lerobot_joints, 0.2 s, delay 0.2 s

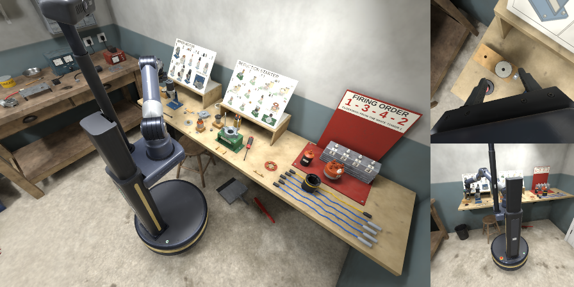R joints -49 64 44 0 52 0, 523 526 937, 23 25 -94, 75 -66 1, 71. Torso joints 536. Base. Camera -321 -719 1771, 53 44 -73, 63 -77 0
{"j1.pos": -48.7, "j2.pos": 63.6, "j3.pos": 44.3, "j4.pos": -0.4, "j5.pos": 52.3, "j6.pos": 0.2, "grip.pos": 64, "t1.pos": 536.0, "forward.pos": 0.0, "left.pos": 0.0, "turn_left.pos": 0.0}

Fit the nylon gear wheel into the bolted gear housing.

{"j1.pos": -48.5, "j2.pos": 64.3, "j3.pos": 43.6, "j4.pos": 0.2, "j5.pos": 52.3, "j6.pos": -0.2, "grip.pos": 64, "t1.pos": 536.0, "forward.pos": 0.0, "left.pos": -0.1, "turn_left.pos": 0.0}
